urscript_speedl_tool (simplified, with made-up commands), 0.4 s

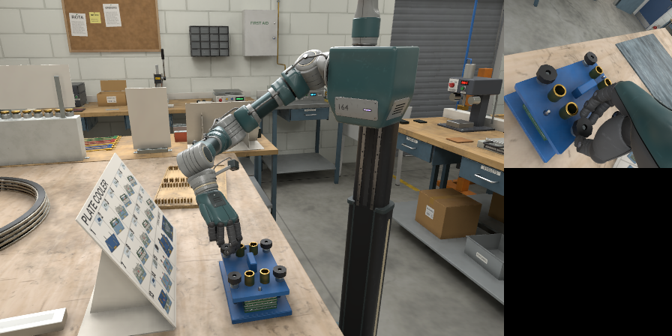R -66 458 765, 0 100 -2, 61 -1 -79, 24, tips 15 28 124, 24 68 125, 6 66 125, -10 40 66, -21 39 60. Base. Camera 545, 0 32 95, 100 0 0

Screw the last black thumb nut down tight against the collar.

speedl(in_tool([0.002, -0.004, -0.002, 0.00, 0.00, 0.80]), a=5)
rq_move(244)
set_thumb([0.010, 0.072, -0.033])
set_index([-0.006, -0.040, -0.014])
set_middle([-0.002, -0.042, -0.019])
set_ring([0.000, 0.000, -0.012])
set_little([0.002, 0.002, -0.012])
set_base([0.000, 0.000, 0.000])
